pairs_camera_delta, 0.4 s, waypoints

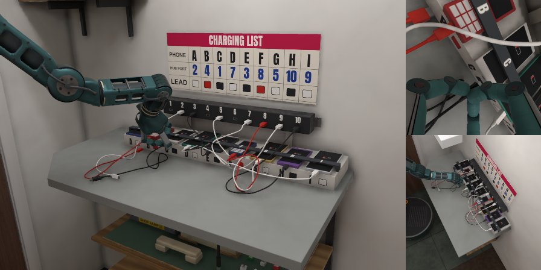R -127 30 1269, 30 66 69, 95 -24 -19, 4, tips 0 -15 136, 0 0 130, -13 8 136. Base. Camera 491, -3 -94 -33

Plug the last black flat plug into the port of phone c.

position x=+2 y=-2 z=+6 rotation rx=-0.3 ry=-0.8 rz=-0.3 grip=-4 thumb thumb_x=+0 thumb_y=+6 thumb_z=-4 index index_x=+0 index_y=+1 index_z=+1 middle middle_x=+9 middle_y=-5 middle_z=-6 | base forward=+0 left=+0 turn_left=+0.0
